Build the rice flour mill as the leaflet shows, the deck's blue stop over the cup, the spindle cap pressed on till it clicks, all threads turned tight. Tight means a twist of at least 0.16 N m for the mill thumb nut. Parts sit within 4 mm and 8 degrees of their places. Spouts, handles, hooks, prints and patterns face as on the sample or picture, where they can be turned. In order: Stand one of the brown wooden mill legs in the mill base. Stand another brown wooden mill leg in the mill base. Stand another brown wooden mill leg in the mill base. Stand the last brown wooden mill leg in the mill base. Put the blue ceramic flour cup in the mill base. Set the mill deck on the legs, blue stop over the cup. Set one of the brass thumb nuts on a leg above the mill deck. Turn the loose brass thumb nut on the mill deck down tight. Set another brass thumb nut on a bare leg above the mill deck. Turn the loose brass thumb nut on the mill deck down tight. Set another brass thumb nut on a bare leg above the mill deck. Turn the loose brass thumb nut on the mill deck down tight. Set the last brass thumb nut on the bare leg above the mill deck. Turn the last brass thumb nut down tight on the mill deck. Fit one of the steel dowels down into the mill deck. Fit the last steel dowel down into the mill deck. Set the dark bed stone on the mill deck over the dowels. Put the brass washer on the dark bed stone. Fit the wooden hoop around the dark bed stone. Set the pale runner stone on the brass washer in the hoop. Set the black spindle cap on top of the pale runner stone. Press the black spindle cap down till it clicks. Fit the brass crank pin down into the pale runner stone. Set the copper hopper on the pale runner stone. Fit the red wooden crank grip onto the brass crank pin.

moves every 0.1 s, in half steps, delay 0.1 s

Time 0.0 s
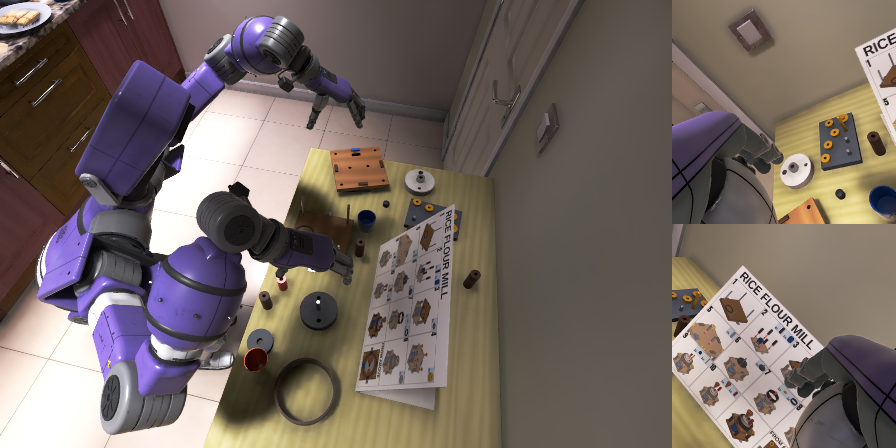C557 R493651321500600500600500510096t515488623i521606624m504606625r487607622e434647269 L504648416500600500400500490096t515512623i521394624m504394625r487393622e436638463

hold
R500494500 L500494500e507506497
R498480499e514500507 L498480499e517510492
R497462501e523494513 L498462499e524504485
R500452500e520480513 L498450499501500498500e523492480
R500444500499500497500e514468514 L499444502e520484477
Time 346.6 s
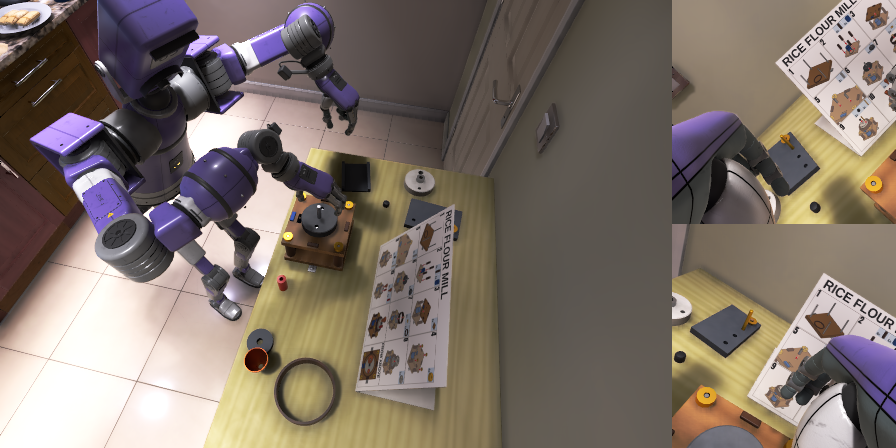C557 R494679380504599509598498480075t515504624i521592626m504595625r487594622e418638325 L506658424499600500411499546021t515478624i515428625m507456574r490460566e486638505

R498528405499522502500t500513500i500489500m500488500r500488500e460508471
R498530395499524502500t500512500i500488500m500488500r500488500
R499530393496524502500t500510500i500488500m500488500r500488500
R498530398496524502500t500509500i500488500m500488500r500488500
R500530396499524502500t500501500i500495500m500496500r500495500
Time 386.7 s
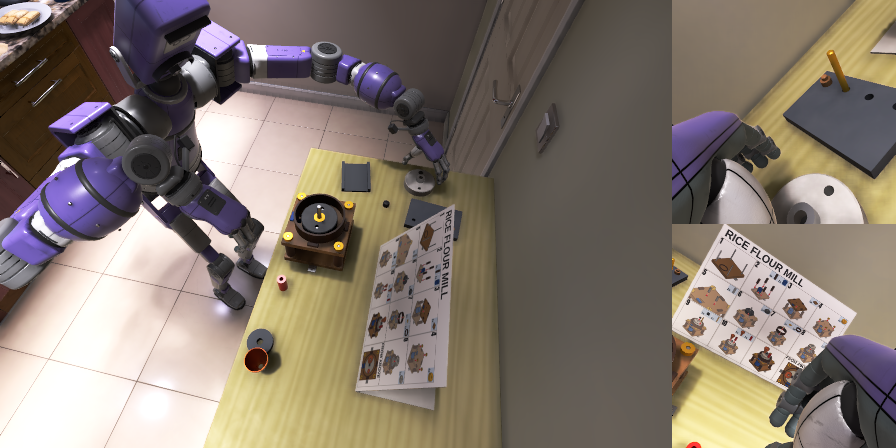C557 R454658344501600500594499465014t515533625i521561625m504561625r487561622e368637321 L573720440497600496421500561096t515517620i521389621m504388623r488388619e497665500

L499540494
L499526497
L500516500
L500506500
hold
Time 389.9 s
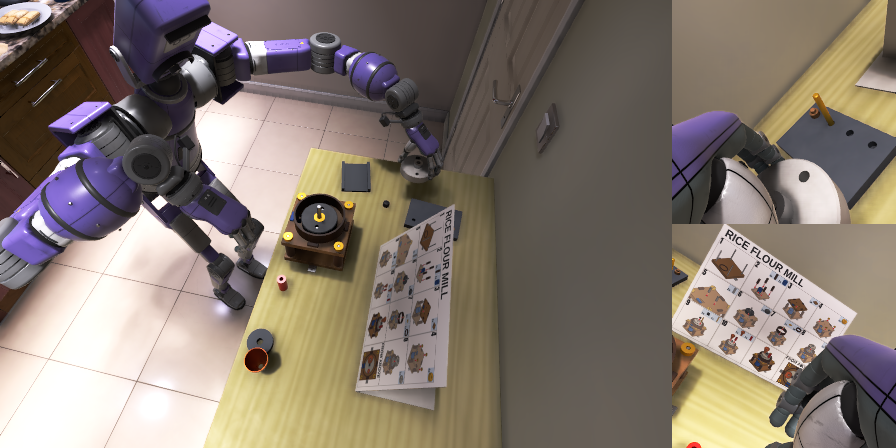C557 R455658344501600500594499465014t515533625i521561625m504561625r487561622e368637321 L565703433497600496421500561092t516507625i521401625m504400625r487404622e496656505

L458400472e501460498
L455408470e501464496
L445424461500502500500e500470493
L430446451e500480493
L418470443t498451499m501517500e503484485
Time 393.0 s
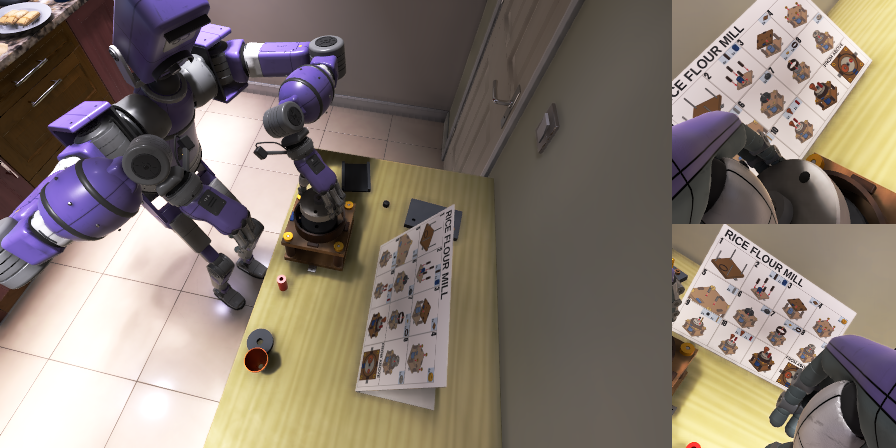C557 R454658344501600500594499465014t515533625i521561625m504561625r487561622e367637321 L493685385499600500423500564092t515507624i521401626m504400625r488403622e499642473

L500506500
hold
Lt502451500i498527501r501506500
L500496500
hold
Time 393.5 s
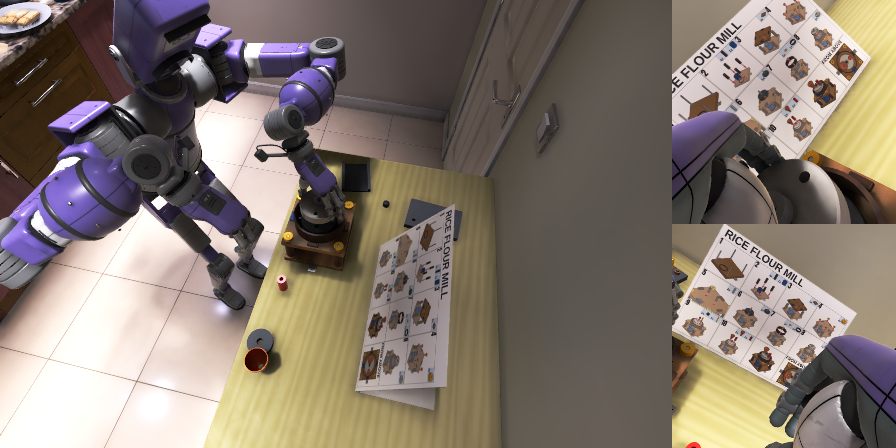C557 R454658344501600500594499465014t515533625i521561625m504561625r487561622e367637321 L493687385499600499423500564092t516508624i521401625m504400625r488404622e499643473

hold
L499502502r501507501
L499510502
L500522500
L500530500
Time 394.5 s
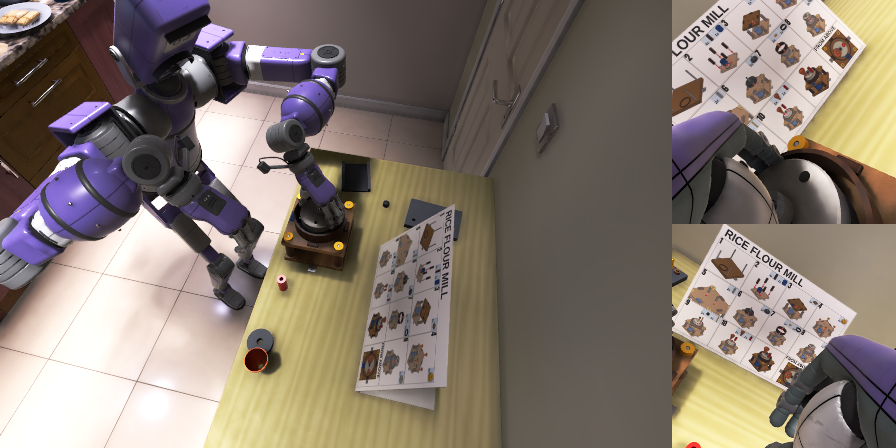C557 R454658344501600500594499465014t515533625i521561625m504561625r487561622e368637321 L493696385499600499423500564092t516508624i521401625m504400625r488404622e499649473

hold
hold
hold
L500496500t498452500r501507501
hold
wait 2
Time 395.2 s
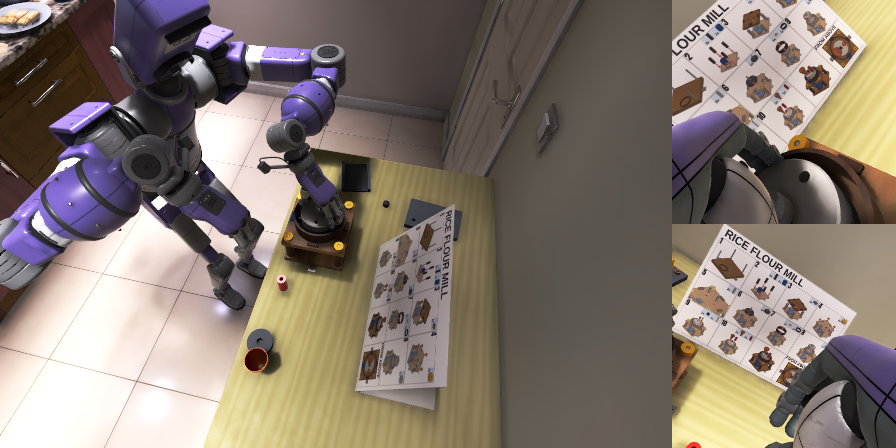C557 R454658344501600500594499465014t515533625i521561625m504561625r487561622e368637321 L493696385499600500423500563092t515508624i521401625m504400625r488404622e499649473

L500500500t498469503i499517502m501511500r501504500
Lt500493502i500504501m500503500r500501500
Lt501500500i500499500m500499500r500499500
Lt501500500i500498500m500498500r500498500
Lt501500500i500498500m500498500r500498500
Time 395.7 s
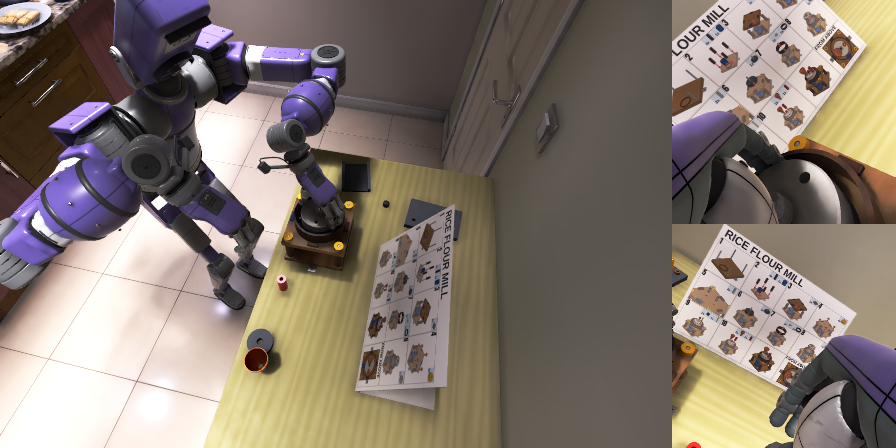C557 R454658344501600500594499465014t515533625i521561625m504561625r487561622e368637321 L493696385499600500423500564096t516511624i521399625m504398625r487402622e499649473

Lt500501500i500498500m500498500r500497500
Lt500502499i500498499m500497500r500497500
hold
hold
Lt500498501
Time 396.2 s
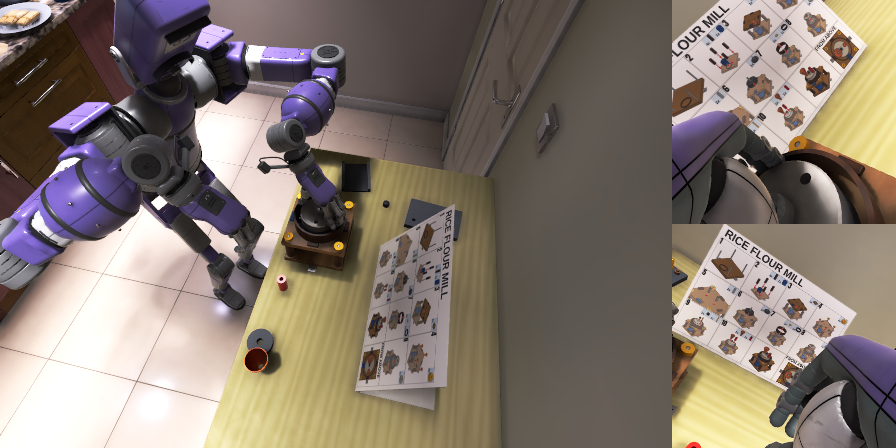C557 R454658344501600500594499465014t515533625i521561625m504561625r487561622e368637321 L493696385500600499423500564096t516513622i521398625m504395625r487399622e499649473

Li499498499
L499498502i499497499
L499490502
L500478500t499498500
L500460500t499500500i500498499r500498500
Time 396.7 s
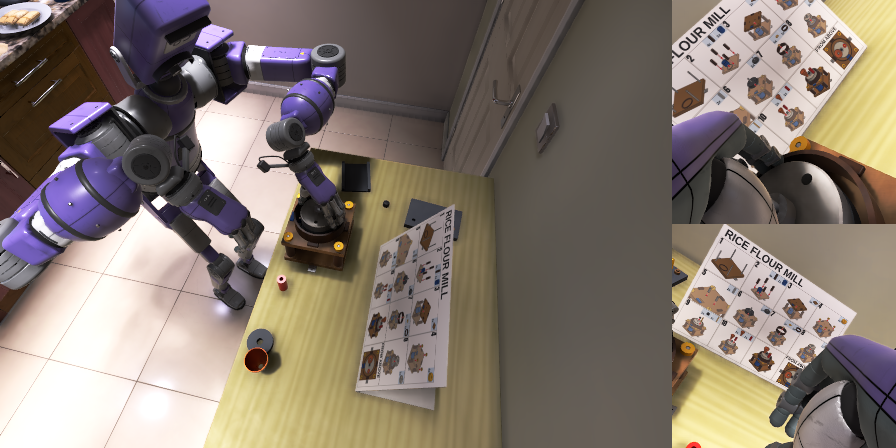C557 R454658344501600500594499465014t515533625i521561625m504561625r487561622e368637321 L493694385500600500423500563096t516511624i520396625m504395625r487399622e499648473

L498446499i501498499r500495500
L498442499m500499500
L500442500
L500456500e496470499
L500472500
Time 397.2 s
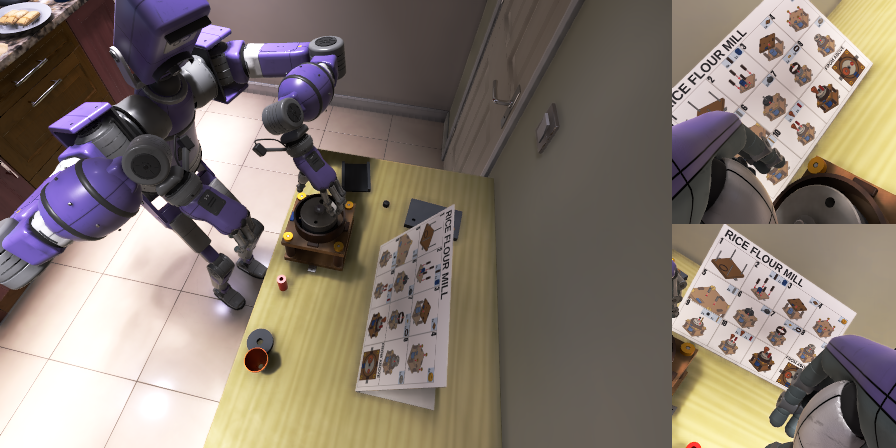C557 R454658344501600500594499465014t515533625i521561625m504561625r487561622e368637321 L493680385500600499423500563096t515511623i521399626m504394625r487394622e499640472

L500488500t500501500
hold
hold
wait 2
Li499496498m500509500r500503500
Li497496498m500535493r500527499
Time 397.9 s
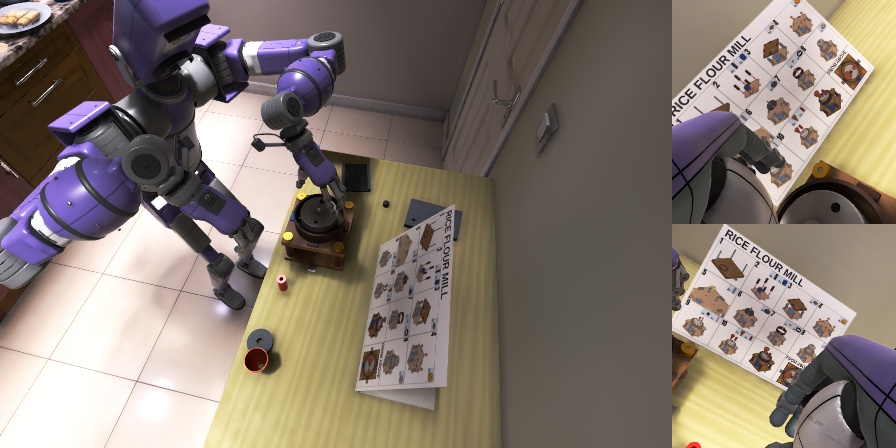C557 R454658344501600500594499465014t515533625i521561625m504561625r487561622e367637321 L493679385500600500423500564096t515512623i521399626m504396625r487395622e498639472

Li495496498m501555471r501555481
Lm502546454r502556456
Lm502524463r503533452
Lm501506483r502510470
Lm500502493
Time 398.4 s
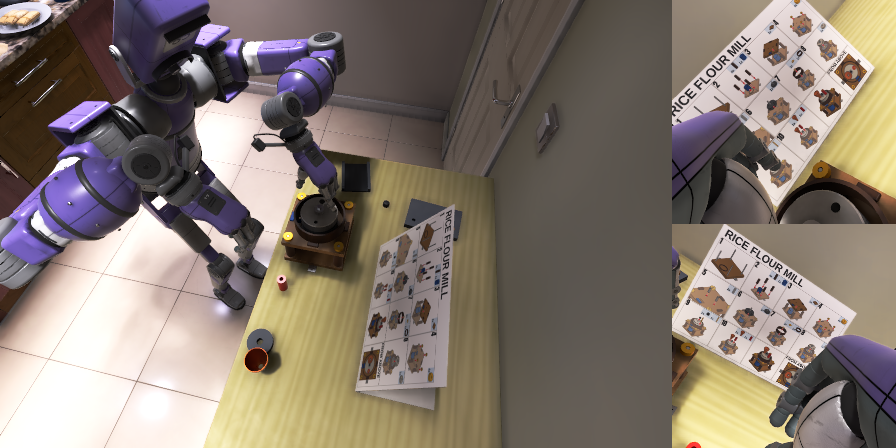C557 R454658344501600500594499465014t515533625i521561625m504561625r487561622e367637321 L493679385500600500423500563070t515512623i516399625m506456579r490460573e498639472

Lm500500495r500500494
Lr500499495
hold
Lr500500499
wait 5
L508506506t500490501i499505500
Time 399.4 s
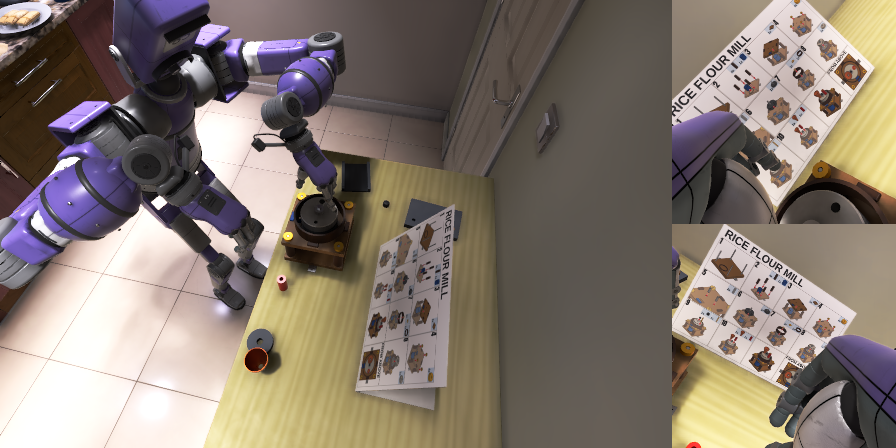C557 R454658344501600500594499465014t515533625i521561625m504561625r487561622e367637321 L493679385500600500423500564070t515512623i516399625m506456574r490460566e498639472

L520514513t500485501i499510500
L534524525t500485501i500509500
L544530532t500488500i500505498
L557542541500498500500t500487500i500507499
L568548546t500487500i500511500
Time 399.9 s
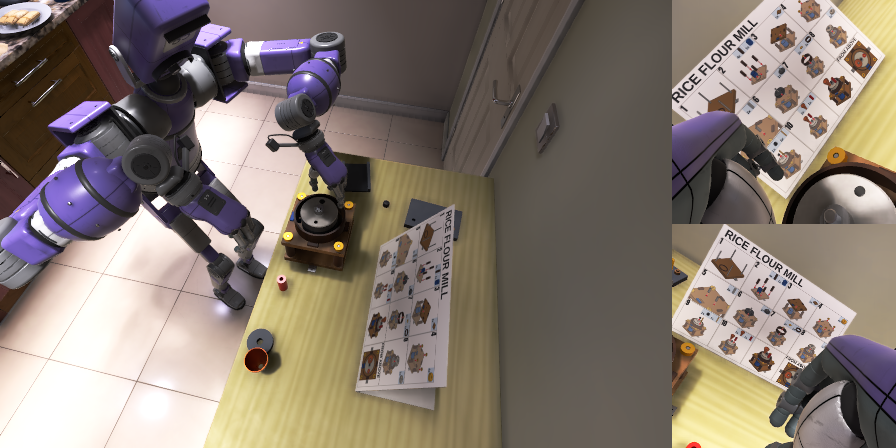C557 R454658344501600500594499465014t515533625i521561625m504561625r487561622e367637321 L502686391500600500423500563042t515491624i515412625m506456574r490460566e500644481

L574552552t500489500i500513500
L575552553500498500500t500492500i500512500e496526560
L574552552t501492499i501509499m500500499r500500499e494522556
L573550549t500502500i500501500m500501500r499500500e493522546
L573550549499498497500t500500501i500501500m500500501r499500500e492522540
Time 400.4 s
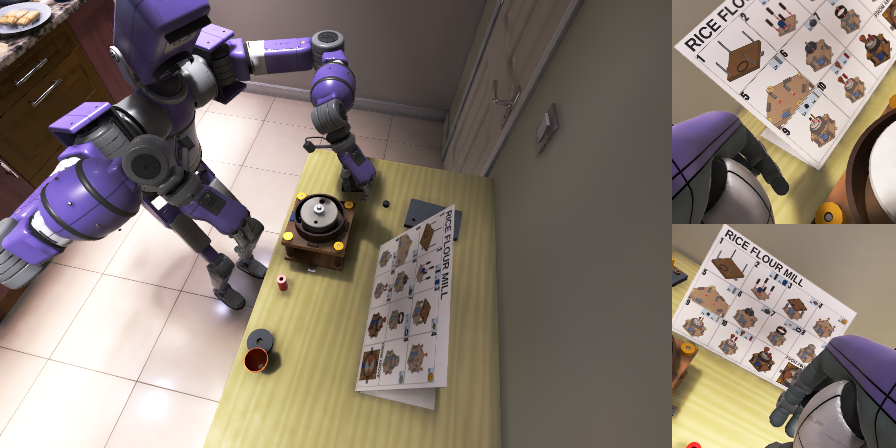C557 R454658344501600500594499465014t515533625i521561625m504561625r487561622e368637321 L522700405499600500422500562021t515478624i516428625m506457574r490460566e499652496

L570550549t501488497i501514497m500500499r500500499
L570550549500498500500t500498500i500501500m500499500r501500500
L572552551
L564544545m500500501r500500501
L552536537
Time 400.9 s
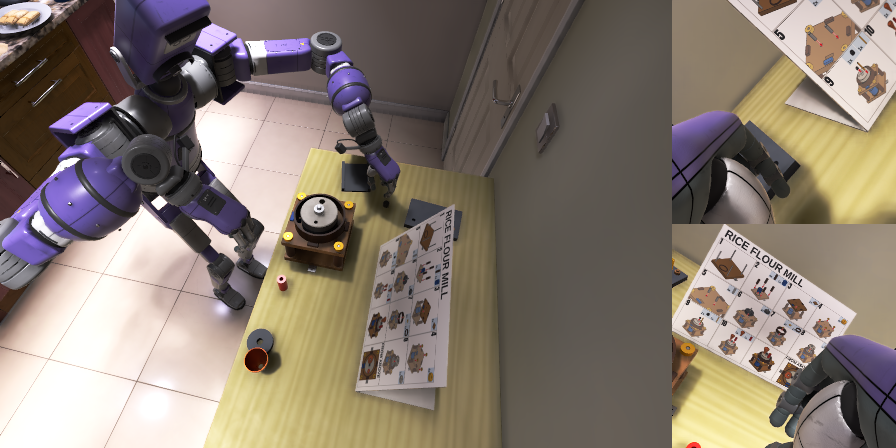C557 R454658344501600500594499465014t515533625i521561625m504561625r487561622e368637321 L541713418500600500421500561020t515477624i516429625m506456574r490460566e496658504

L538526526
L527518518
L513508509
hold
L500500500501498498500
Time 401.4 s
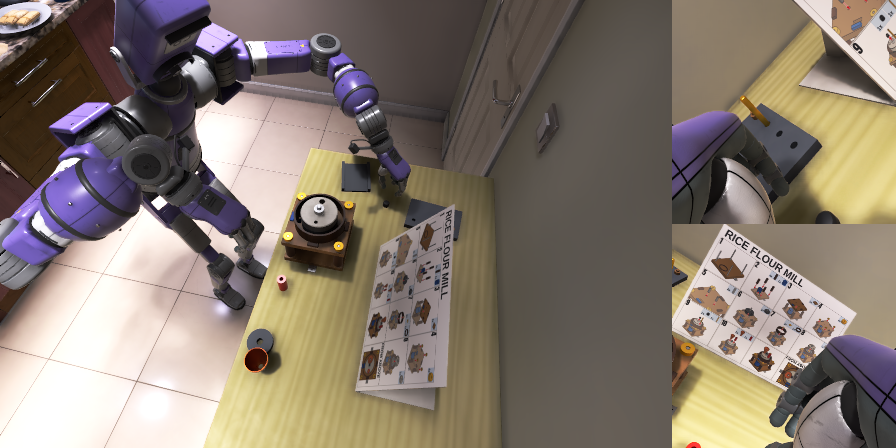C557 R454658344501600500594499465014t515533625i521561625m504561625r487561622e368637321 L547717422500600500421500561020t515478625i515428625m506456574r490460566e496659505

hold
hold
L496508495
L494520491
L492534487499500502500e502508489
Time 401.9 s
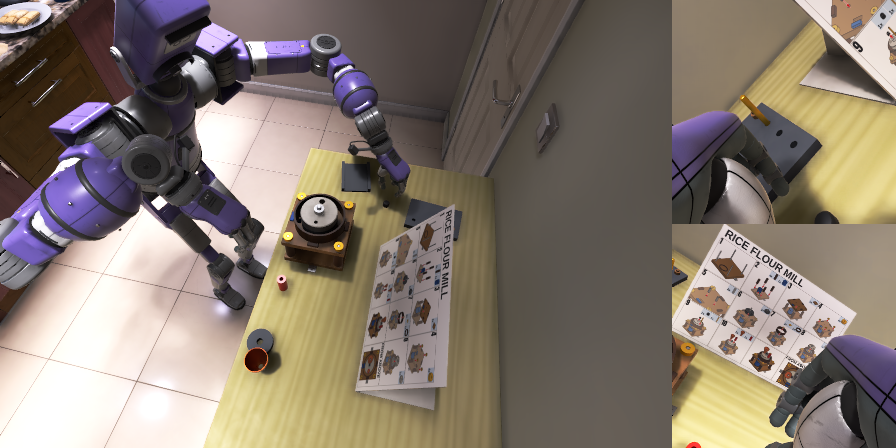C557 R454658344501600500594499465014t515533625i521561625m504561625r487561622e368637321 L546718421500600500420500561020t515478625i515428625m506456574r490460566e496660504

L494544487e502512487
L497544491e501516488
L498542496
L498528499
L500516500
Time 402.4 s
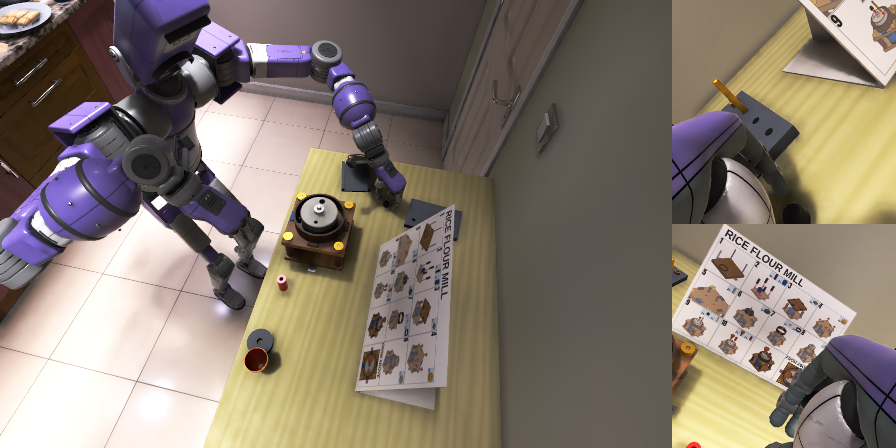C557 R454658344501600500594499465014t515533625i521561625m504561625r487561622e368637321 L545729419500600500420500561020t515478625i515428625m506456574r490460566e496664502

L500508500
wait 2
Lt500496500i499502500
Lt500494500i499504500
Li500504500
Lt500495500i500505500
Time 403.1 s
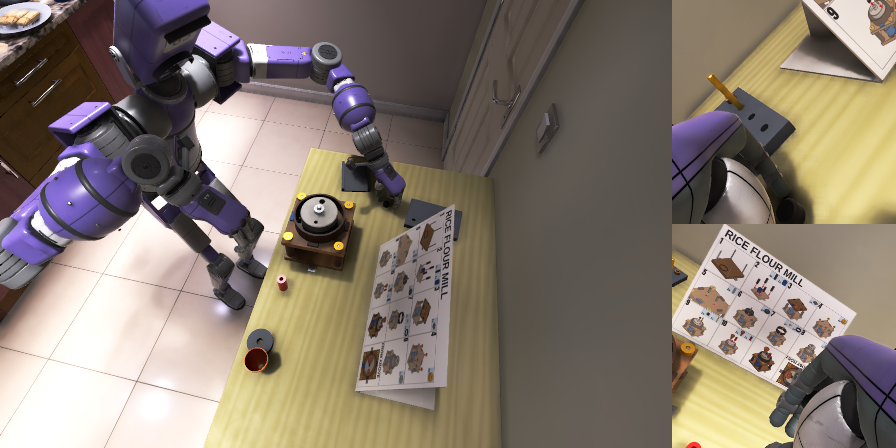C557 R454658344501600500594499465014t515533625i521561625m504561625r487561622e368637321 L545730419500600500420500561015t515474625i515431625m506457574r490460566e496664501

Lt500495500i500505500
Lt500495500i500505500
Lt500495500i500505500
Lt500497500i500503500
Lt501495498i501504498m500500499r500500499
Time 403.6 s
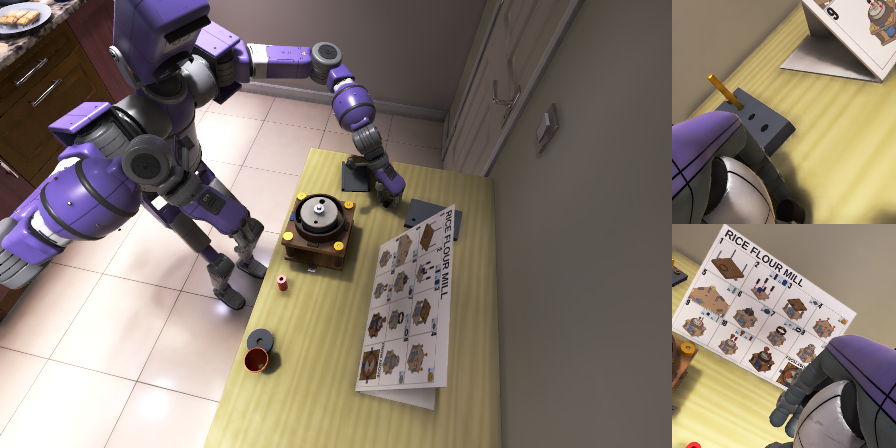C557 R454658344501600500594499465014t515533625i521561625m504561625r487561622e368637321 L545730419500600500420500561008t515469625i515436626m506457574r490460566e496664501

Lt501490496i502509497m500500497r500500497
Lt501486495i502512496
Lm500500497r500500497
Lt501489497m500500497r500500497
Lm500500497r500500497
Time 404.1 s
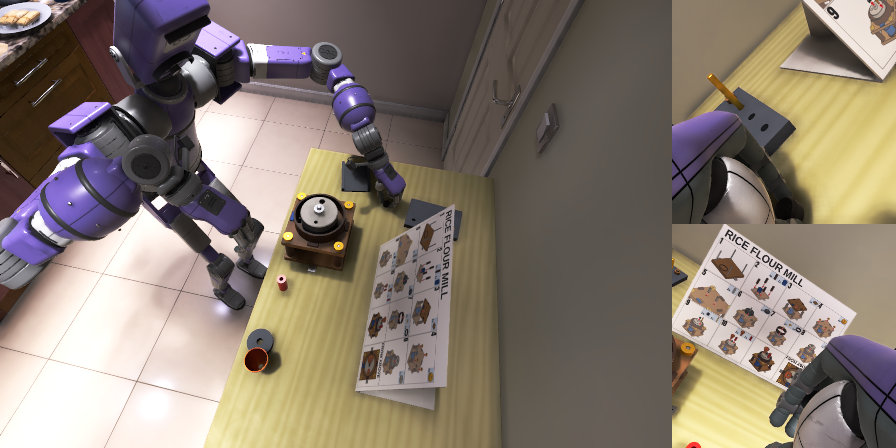C557 R454658344501600500594499465014t515533625i521561625m504561625r487561622e368637321 L545730419500600500420500561005t515467624i516437625m506456571r490460563e496664501

Lm500500497r500500497
L500498500
L500486500m500500497r500499497
L500472500
L495454497m500500497r500499498
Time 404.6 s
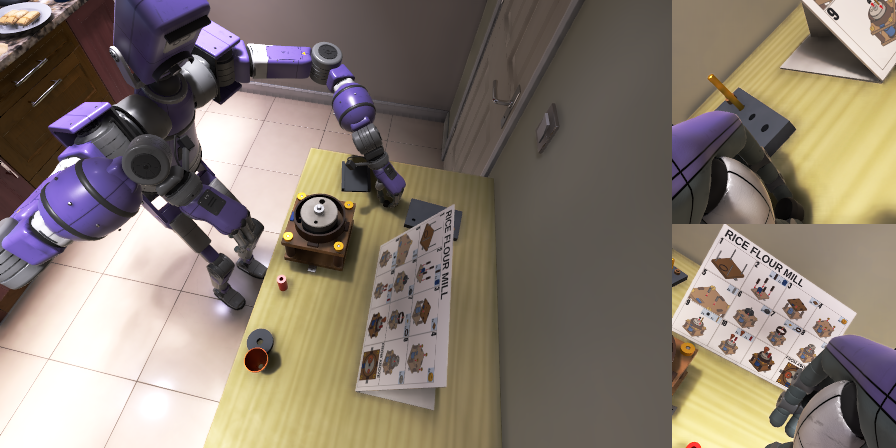C557 R454658344501600500594499465014t515533625i521561625m504561625r487561622e368637321 L545728419500600500420500561005t515467624i516437625m507456566r490459558e496663502

L490438493
L483418489m500499498r500499499
L477408487e503458502
L472404484e503454499
L472400481e502456497
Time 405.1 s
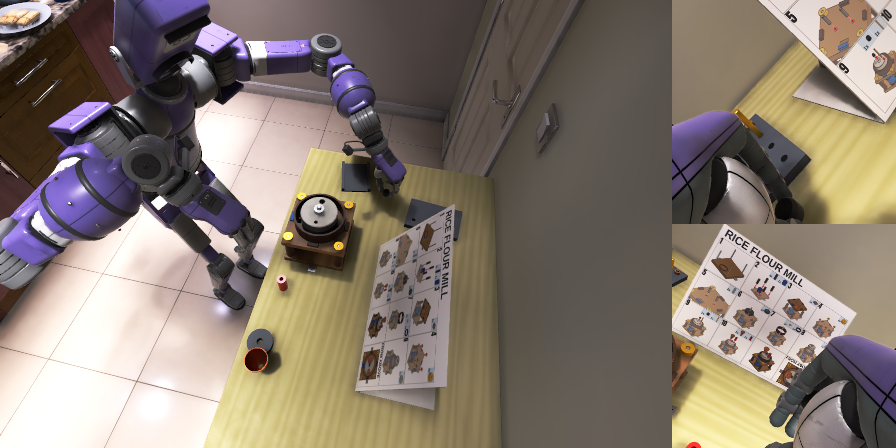C557 R454658344501600500594499465014t515533625i521561625m504561625r487561622e368637321 L542711417500600499420500561006t515467624i516437625m507455563r490458556e497657503

L473402482e503460488
L472404484e502462489
L466406479e502458482
L456420473
L437446461
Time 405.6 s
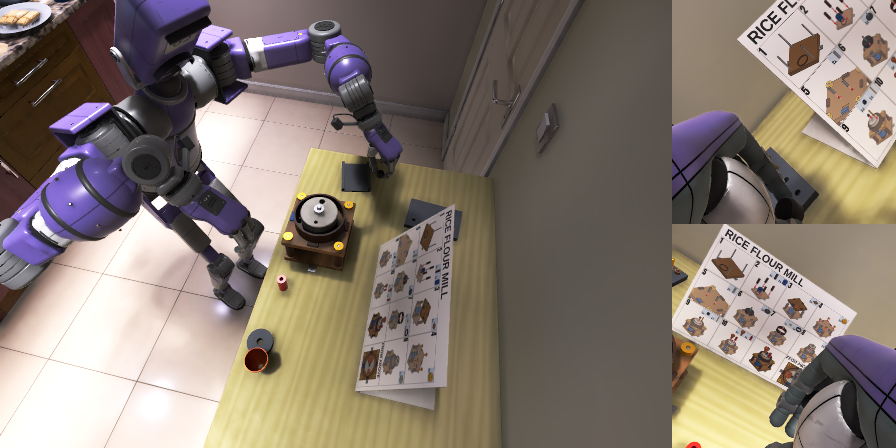C557 R454658344501600500594499465014t515533625i521561625m504561625r487561622e368637321 L534686412500600500420500560006t515467624i516437625m507455563r490458556e497646501

L422482451
L416496446
L413500447e506486448
L411502446e503480445
L415502448
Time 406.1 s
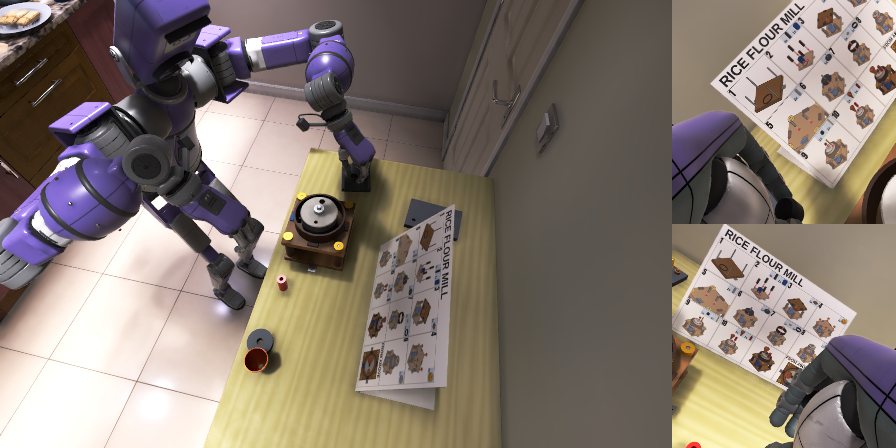C557 R454658344501600500594499465014t515533625i521561625m504561625r487561622e368637321 L511678398500600500420500561006t515467624i516437625m507455563r490458556e499640487

L423504453
L441512463
L462520477
L483524489
L495518497
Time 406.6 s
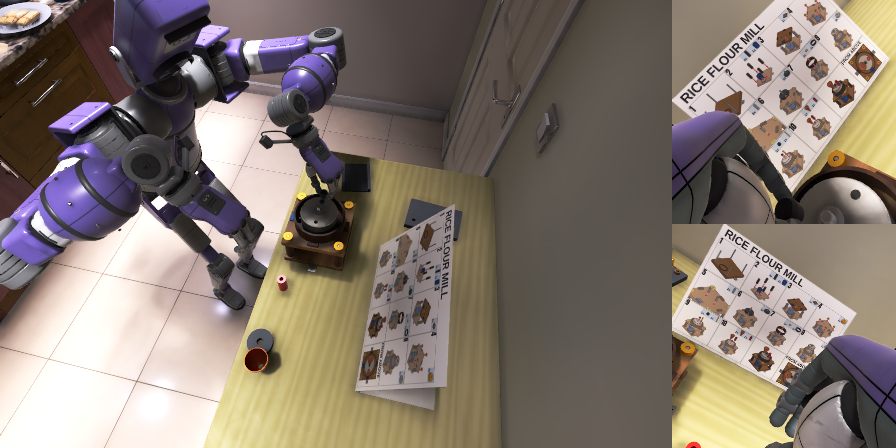C557 R454658344501600500594499465014t515533625i521561625m504561625r487561622e368637321 L495681389500600500420500560006t515467624i516437625m507455563r490458556e499640476

hold
hold
hold
L498502499
L498504496498500499500
L494508494
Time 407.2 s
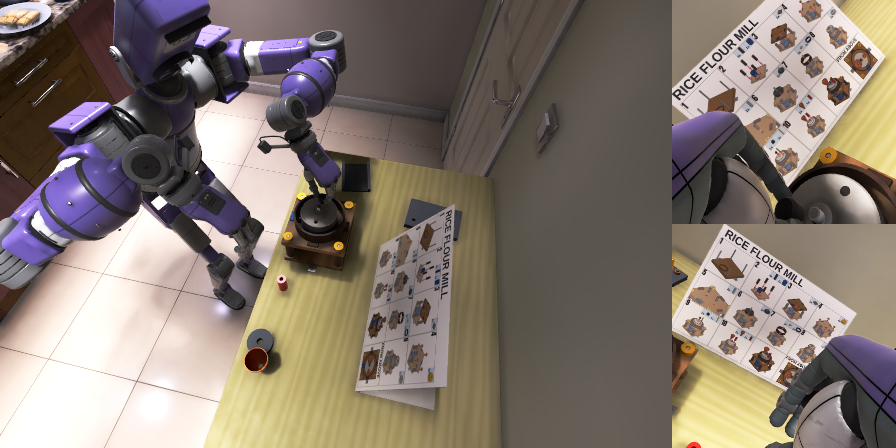C557 R454658344501600500594499465014t515533625i521561625m504561625r487561622e368637321 L495683388500600499420500561006t515467624i516437625m507455563r490458556e499641476

L494508494498500499500
L496508492498500499500
L496508492497500498500
L496508492
L494508494
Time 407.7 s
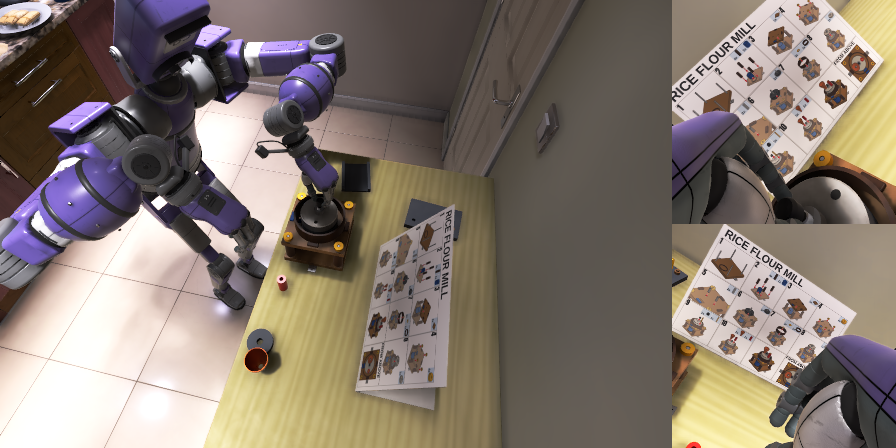C557 R454658344501600500594499465014t515533625i521561625m504561625r487561622e368637321 L494685386501600497420503561006t515467624i516437625m507455563r490458556e499642474

L498510496
L500512500
L500512500
L500512500498500499500
L500512500
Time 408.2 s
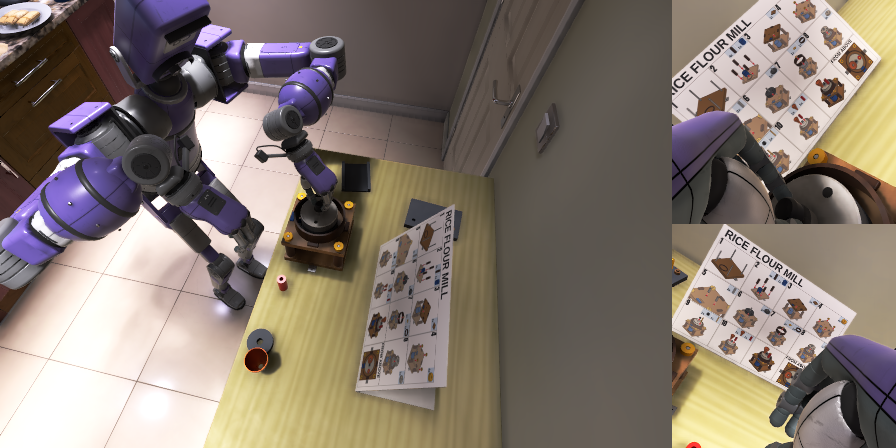C557 R454658344501600500594499465014t515533625i521561625m504561625r487561622e368637321 L493688386502600497421503561006t515467624i516437625m507455563r490458556e499644474

L502510501
hold
L500500500
hold
hold
hold
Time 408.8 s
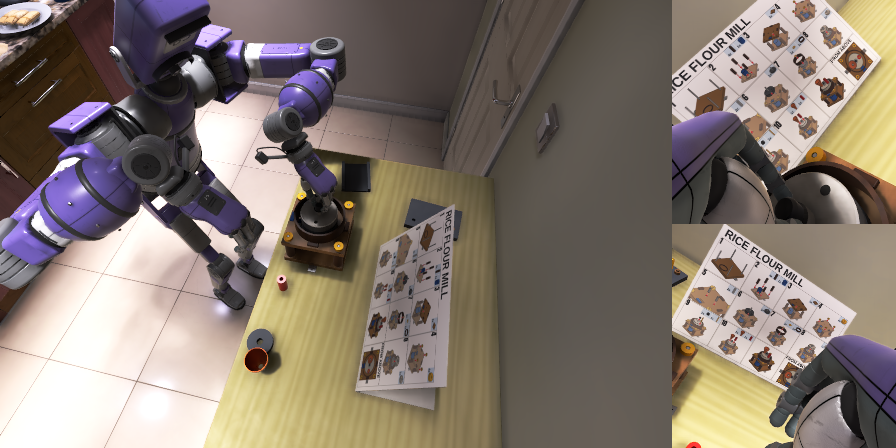C557 R454658344501600500594499465014t515533625i521561625m504561625r487561622e368637321 L493689386502600496420504561006t515467624i516438625m507455563r490458556e499644474

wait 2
Lt502492498i501509498r500499500
Lt500497499i500503499r500499500
Lt500501500i500499500r500501500
Li500499500r500501500
Lt500502500i501498500
Lt500502500i500498500
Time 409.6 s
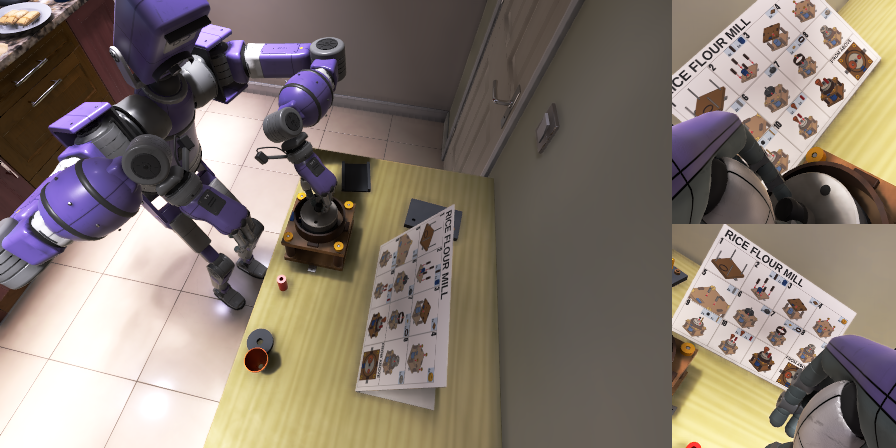C557 R454658344501600500594499465014t515533625i521561625m504561625r487561622e368637321 L493689386502600497421504561009t515469624i515436625m507455563r490458556e499644474

Lt500503500i500498500
Lt500504500m500501504r500501503
Li500499500m500500506r500501505
Li500499500m500500506r500501505
Lt500501500m500500502r500501506
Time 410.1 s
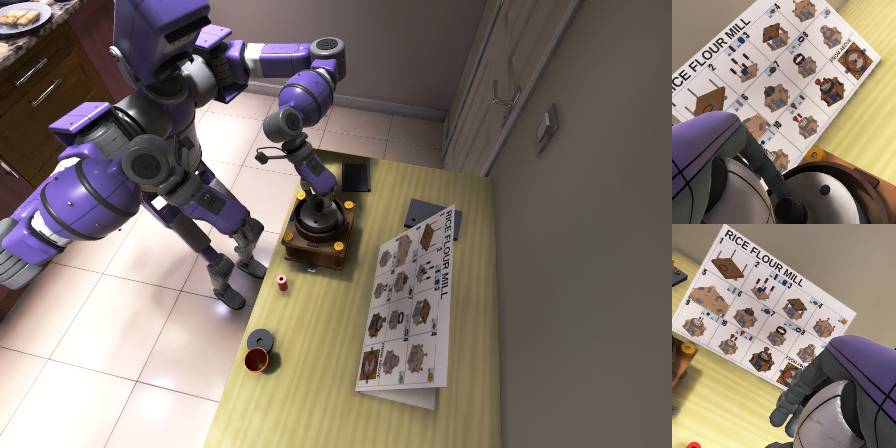C557 R454658344501600500594499465014t515533625i521561625m504561625r487561622e368637321 L493689386502600497421504561014t515473624i516433625m507456568r490459560e499645474

Lm500500502r500501505
Lm500500502
hold
Li499499500m500500502
L500498500m500500502
L500490500
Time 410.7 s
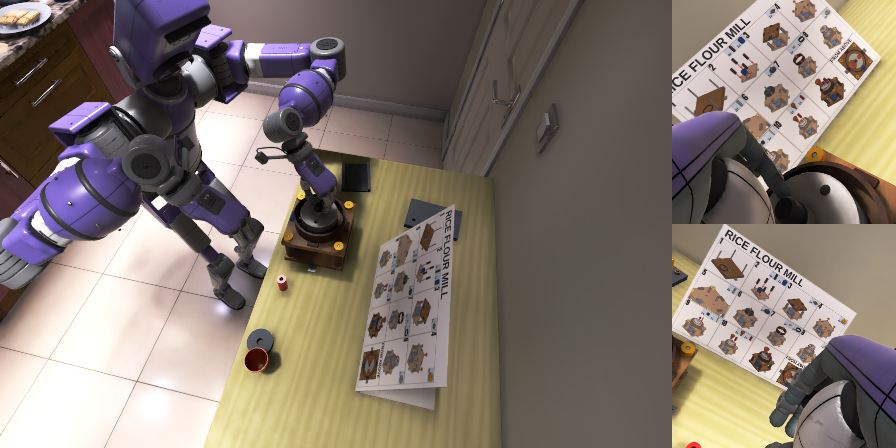C557 R454658344501600500594499465014t515533625i521561625m504561625r487561622e368637321 L493689386502600497421504561015t515474624i515432625m507456572r490460566e499644474

L500480500m499500502
L500476500
L497476501
L490484508503500502500m500500501
L483496515504500505500i500501500
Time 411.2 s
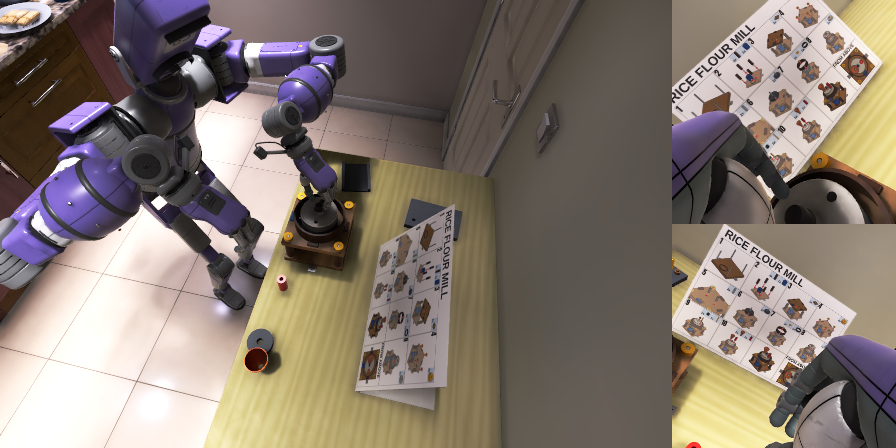C557 R454658344501600500594499465014t515533625i521561625m504561625r487561622e368637321 L493684386502600497420503560015t515474624i515431625m506456574r490460566e499642474

L482502517
L487502513502500504500
hold
L497500501
hold
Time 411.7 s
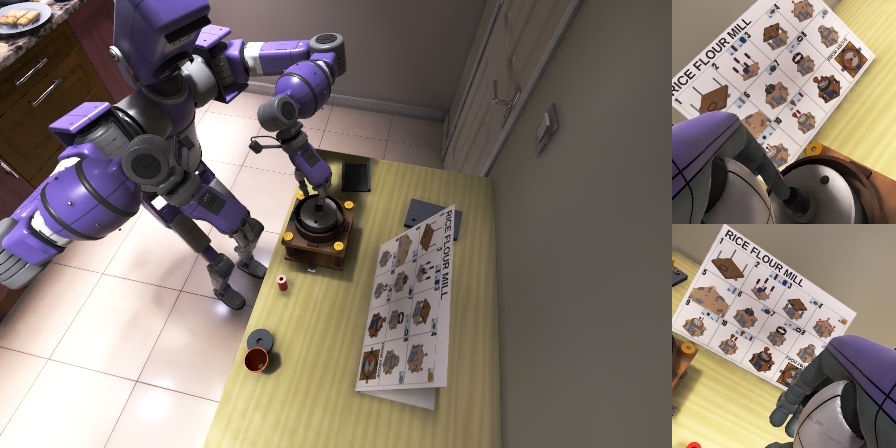C557 R454658344501600500594499465014t515533625i521561625m504561625r487561622e368637321 L489684389499600499420499561015t515474624i515432625m506456574r490460566e499642475

L500500500
hold
L500506500
L500510500
L499512502
L499516502500502500500
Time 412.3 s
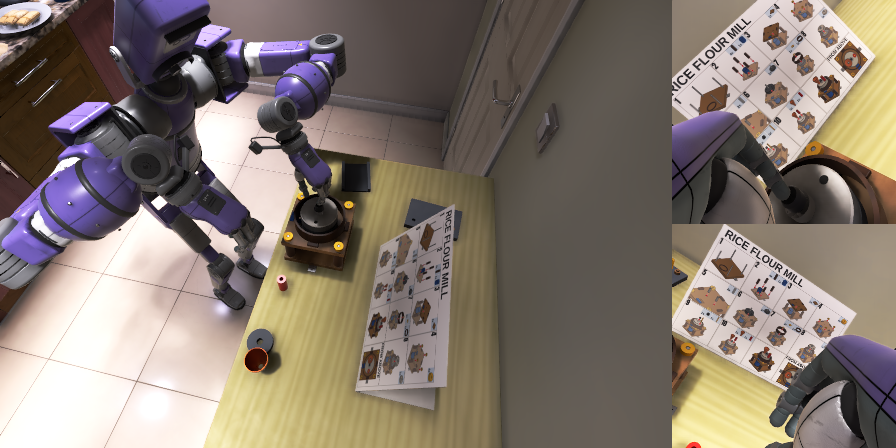C557 R454658344501600500594499465014t515533625i521561625m504561625r487561622e368637321 L489685389499600498420500560015t515474624i515432625m506456574r490460566e499642475

L499520502
L499524502
L498530503503500502500i500499501
L498534503
L498536503
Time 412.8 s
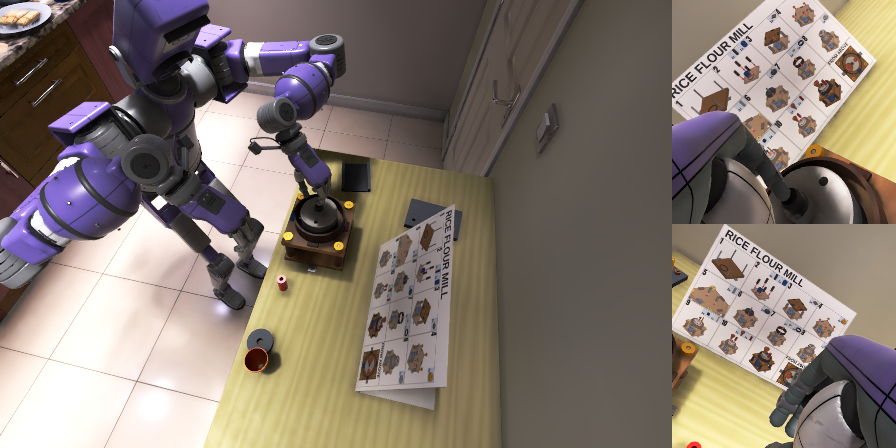C557 R454658344501600500594499465014t515533625i521561625m504561625r487561622e368637321 L490685389501600496421503561014t515474624i515433624m506456574r490460566e499643476

L498540503i500497502
L495544504
L502502497500500500500i500496502
Li500495502
L505504496
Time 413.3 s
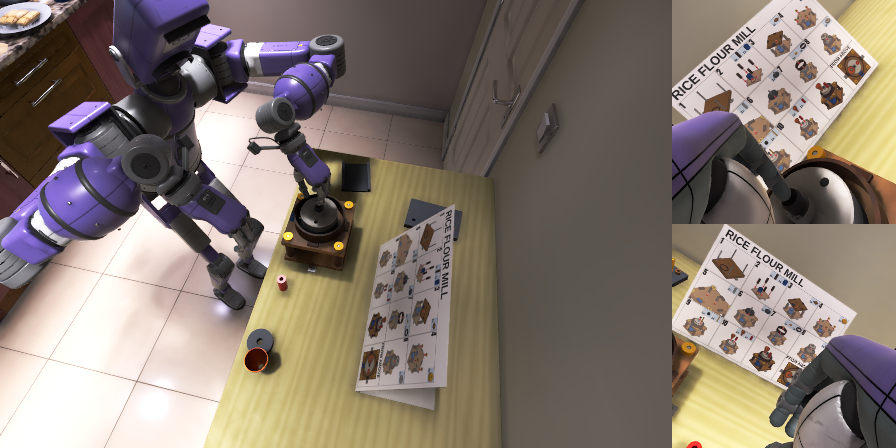C557 R454658344501600500594499465014t515533625i521561625m504561625r487561622e368637321 L490685388503600494421506561015t515474624i515431626m506456574r490460566e499644476

Li500501500
R499500502
Li500502499
hold
L500492500i500503499
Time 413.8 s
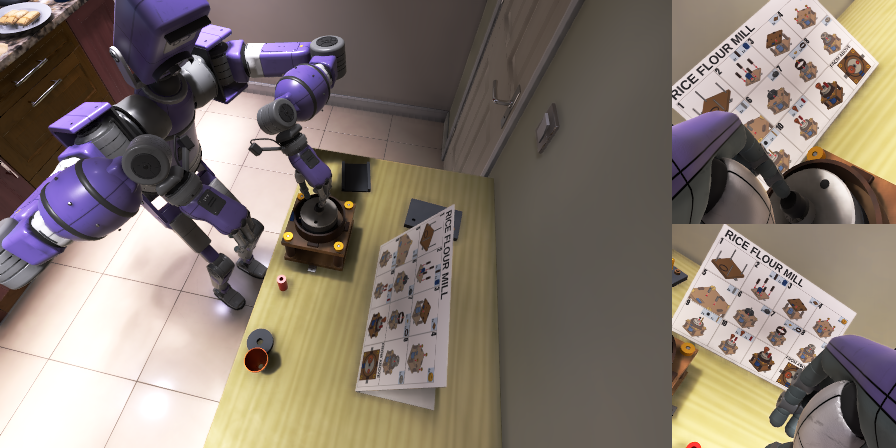C557 R454658344501600500594499465014t515533625i521561625m504561625r487561622e368637321 L490686388502600495421505561016t515474624i515430626m506456574r490460566e499644476

L502480501
L517474504497496501500
L539480509491492503500
L567496516487486506500i499500500
L588516520481480507500e501522556
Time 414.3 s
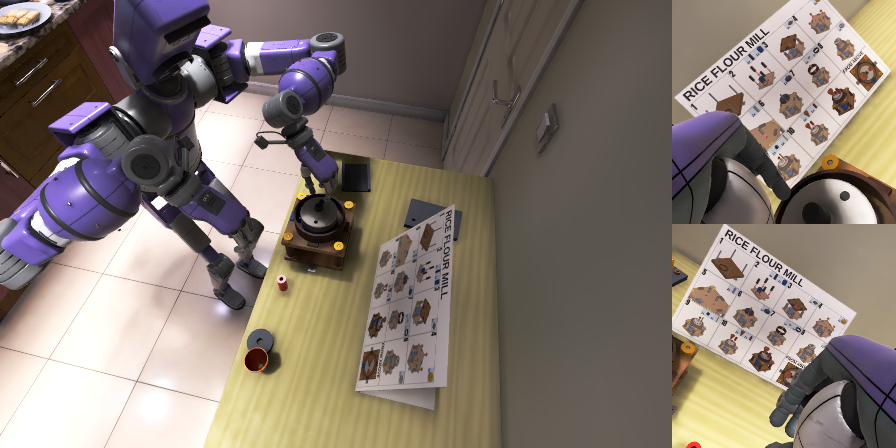C557 R454658344501600500594499465014t515533625i521561625m504561625r487561622e368637321 L495681389500600491418506557015t515474624i515432625m506456574r490460566e499643479

L598528522478478507500e499532555
L600530523478478507500e497536551
L600532523478478507500e496536545
L598530522478478507500
L600534523478476507500
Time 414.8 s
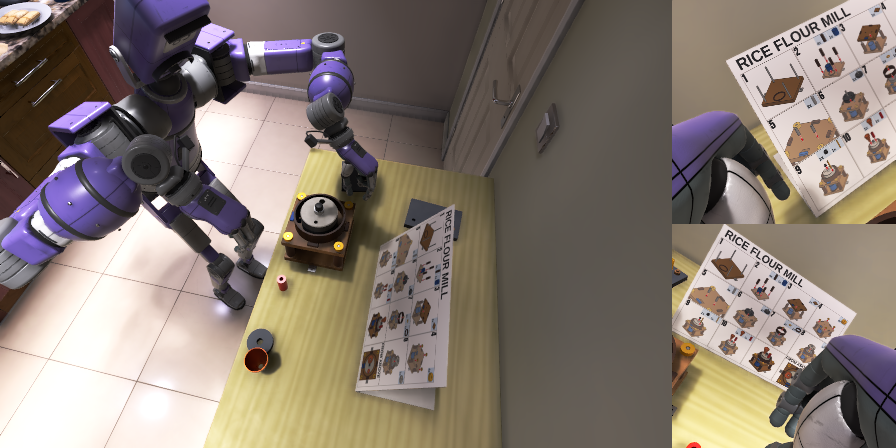C557 R454658344501600500594499465014t515533625i521561625m504561625r487561622e368637321 L524689395497596471407508537015t515474624i515432625m506456574r490460566e499653494

L600530523479476506500
L598532522479478506500
L596530521479478506500
L596530521478478507500e498520499
L598532522478476507500e499516494
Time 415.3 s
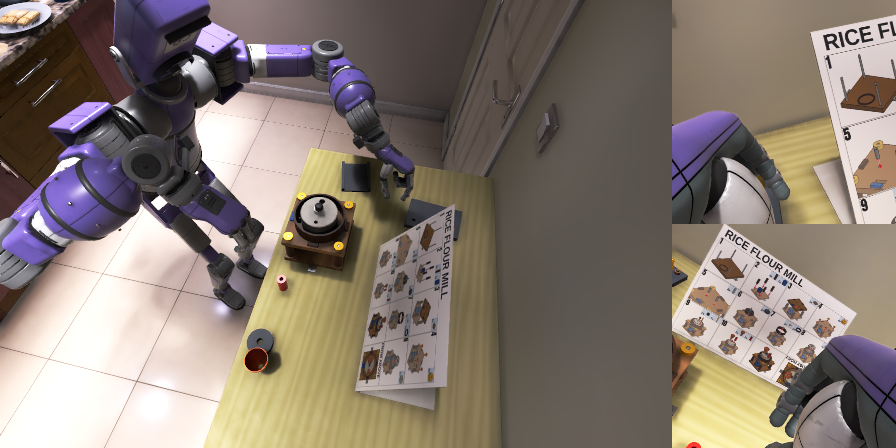C557 R454658344501600500594499465014t515533625i521561625m504561625r487561622e368637321 L550697400498588453401506515015t515474624i515432625m506456574r490460566e498660497

L596532521478476507500
L596534521478476507500
L590530520479478506500
L577524515483482503500
L558518510489486502500
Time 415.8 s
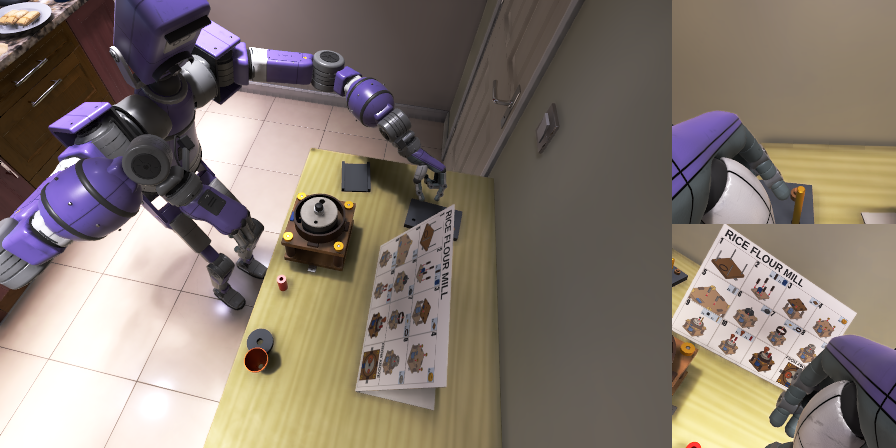C557 R454658344501600500594499465014t515533625i521561625m504561625r487561622e368637321 L575704405504578438400501495015t515474624i515432625m506456574r490460566e498665491

L542514506491490503500
L522508503494494501500
L509502501
hold
hold
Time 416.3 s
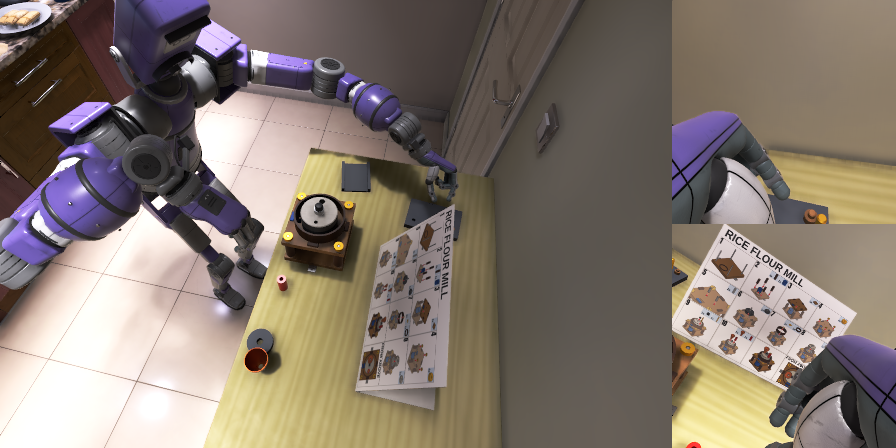C557 R454658344501600500594499465014t515533625i521561625m504561625r487561622e368637321 L581706406506576435400500490015t515474624i515432625m506456574r490460566e498667487

L499500497t500501500
L502504489t500499500i500502500
L503508481t500494499i501506499m500500498r500500499
L504516472497500501500t500499500i500501500m500501500r500500501
L506526466t501496499i501505499m500500499r500500499
L506532470t500502501i500498501m500500501r500500501
